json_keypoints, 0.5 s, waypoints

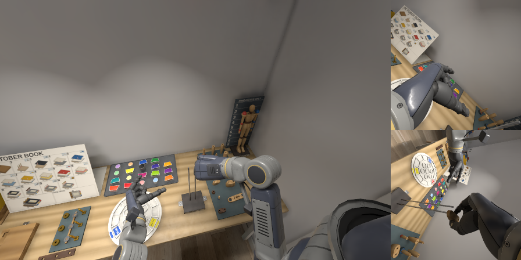R 405 -111 1154, 67 -5 -74, 7 100 0, 6, tips 15 32 124, 15 61 125, 7 45 62, -10 43 56, -22 42 51. L 429 90 1078, 72 -61 -34, -65 -76 0, 72, tips 15 12 123, 15 -105 124, 6 -43 75, -10 -40 66, -22 -39 59. Base. Camera 112 -18 1633, 71 -16 -69, -21 -98 0
{"right": {"points": [324.1, -105.7, 1242.9, 404.1, -124.3, 1154.5, 405.9, -98.4, 1154.5], "thumb": [15.3, 32.1, 123.9], "index": [15.4, 61.4, 125.2], "middle": [6.8, 44.8, 62.4], "ring": [-9.8, 42.8, 55.8], "little": [-21.8, 42.3, 51.1]}, "left": {"points": [342.6, 163.0, 1119.1, 399.3, 55.3, 1078.2, 458.4, 125.3, 1078.4], "thumb": [15.1, 12.3, 123.0], "index": [15.1, -105.4, 123.7], "middle": [6.3, -43.4, 74.5], "ring": [-9.8, -39.8, 66.5], "little": [-21.5, -38.9, 59.5]}, "base": [0.0, 0.0, 0.000]}

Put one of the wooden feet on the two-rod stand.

{"right": {"points": [345.0, -61.1, 1253.0, 425.3, -71.3, 1163.8, 425.4, -51.3, 1163.9], "thumb": [17.1, 50.8, 117.3], "index": [18.3, 42.8, 118.5], "middle": [6.8, 44.3, 63.1], "ring": [-9.9, 43.1, 55.7], "little": [-21.5, 42.2, 51.1]}, "left": {"points": [343.0, 163.7, 1119.5, 399.6, 55.9, 1078.6, 458.7, 125.8, 1078.8], "thumb": [15.0, 12.0, 123.1], "index": [15.0, -105.7, 124.2], "middle": [6.1, -43.9, 73.9], "ring": [-9.8, -39.8, 66.3], "little": [-21.7, -38.3, 59.9]}, "base": [-0.2, 0.0, 0.000]}
